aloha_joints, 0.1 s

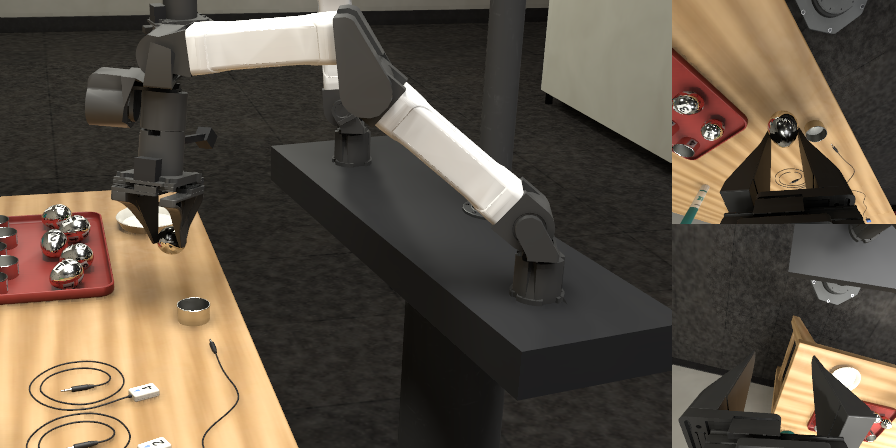R joints -24 6 90 84 91 -26, 285 -423 193, -1 -2 -100, -4 100 -1, 75. L joints 28 52 45 80 101 80, 481 66 84, 13 14 -98, -79 61 -2, 36. Camera 819 1412 622, -37 -86 -35, -92 38 3
[0.484, 0.902, 0.792, 1.399, 1.756, 1.392, 0.48, -0.412, 0.101, 1.576, 1.471, 1.590, -0.453, 1.00]

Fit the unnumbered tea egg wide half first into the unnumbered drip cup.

[0.509, 0.821, 0.905, 1.337, 1.887, 1.354, 0.44, -0.412, 0.101, 1.576, 1.471, 1.590, -0.453, 1.00]
